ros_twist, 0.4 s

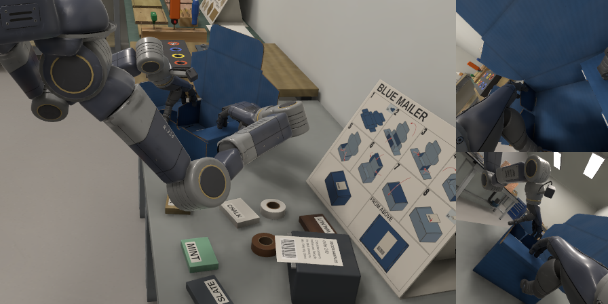R 548 -106 73, 13 49 -86, 3 87 50, 56, tips 15 15 124, 23 85 125, 6 87 126, -10 40 66, -21 40 59. L 527 80 67, 6 3 -100, -92 -38 -7, 96, tips 15 31 112, 21 -121 115, 4 -131 109, -13 -118 114, -28 -114 95. Base. Camera -312 -978 649, 62 64 -45, 74 -67 7

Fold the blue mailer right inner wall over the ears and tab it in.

right_twist: {linear: {x: 0.000, y: -0.002, z: -0.023}, angular: {x: -0.64, y: -0.49, z: -0.15}}
right_gripper: {position: 0.052}
right_thumb: {thumb_x: 0.000, thumb_y: 0.011, thumb_z: 0.000}
right_index: {index_x: 0.000, index_y: 0.000, index_z: 0.000}
right_middle: {middle_x: 0.000, middle_y: 0.000, middle_z: 0.000}
right_ring: {ring_x: 0.000, ring_y: 0.000, ring_z: 0.000}
right_little: {little_x: 0.000, little_y: 0.000, little_z: 0.000}
left_twist: {linear: {x: 0.000, y: 0.000, z: 0.000}, angular: {x: 0.00, y: 0.00, z: 0.00}}
left_gripper: {position: 0.096}
left_thumb: {thumb_x: 0.000, thumb_y: 0.000, thumb_z: 0.000}
left_index: {index_x: 0.000, index_y: 0.000, index_z: 0.000}
left_middle: {middle_x: 0.000, middle_y: 0.000, middle_z: 0.000}
left_ring: {ring_x: 0.000, ring_y: 0.000, ring_z: 0.000}
left_little: {little_x: 0.000, little_y: 0.000, little_z: 0.000}
cmd_vel: {linear: {x: 0.000, y: 0.000}, angular: {z: 0.000}}
